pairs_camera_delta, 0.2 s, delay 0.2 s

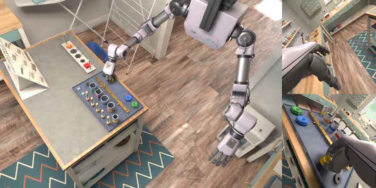R -226 -119 1585, -9 57 82, -32 76 -57, 24, tips 15 26 124, 22 65 125, 5 66 126, -12 41 57, -27 38 53. L 384 290 1062, -9 57 82, 61 -62 49, 96, tips 15 12 123, 26 -105 124, 5 -106 125, -16 -106 122, -40 -102 103. Base. Camera 1292, 9 -57 -82

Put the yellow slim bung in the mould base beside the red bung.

R: position x=+5 y=-52 z=-72 rotation rx=+0.4 ry=+0.2 rz=+0.5 grip=-15 thumb thumb_x=+3 thumb_y=+24 thumb_z=-8 index index_x=-1 index_y=-12 index_z=-4 middle middle_x=+0 middle_y=-14 middle_z=-6 ring ring_x=+0 ring_y=+2 ring_z=-1 little little_x=+0 little_y=+0 little_z=-1 | L: position x=-1 y=+0 z=+0 | base forward=+0 left=+0 turn_left=+0.0
